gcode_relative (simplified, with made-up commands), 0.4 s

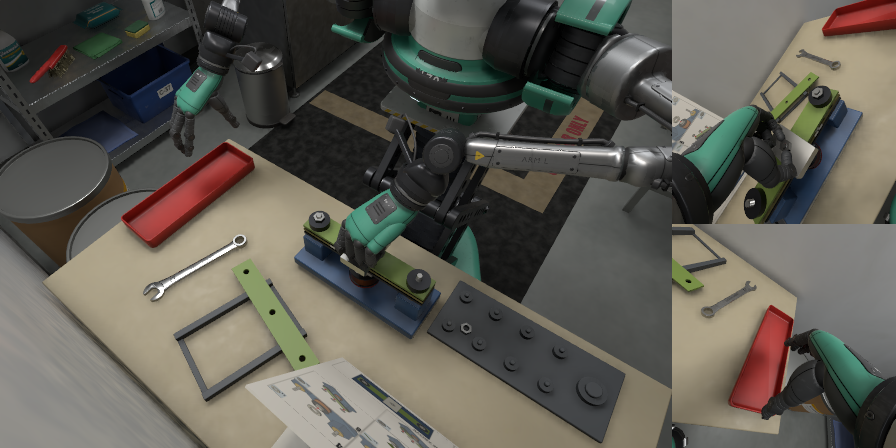R 404 -341 956, 0 2 -100, 98 -19 -1, 96, tips 15 -12 123, 21 106 124, 4 106 125, -13 107 122, -28 104 102. L 447 78 954, 0 0 -100, -87 49 1, 8, tips 18 -28 107, 18 -60 108, 6 -44 74, -10 -40 66, -21 -39 59. Base. Camera 772 282 1542, -46 -38 -80, -60 80 -3

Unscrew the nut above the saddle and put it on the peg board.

T2 G91 G1 X-0.6 Y-0.5 Z-0.2 A0.0 B0.0 C6.4 S0.0
T2 M100 (thumb) 0.4 -14.0 -5.6
T2 M100 (index) 1.7 10.2 -6.5
T2 M100 (middle) 0.1 0.1 -2.2
T2 M100 (ring) 0.0 0.2 -1.6
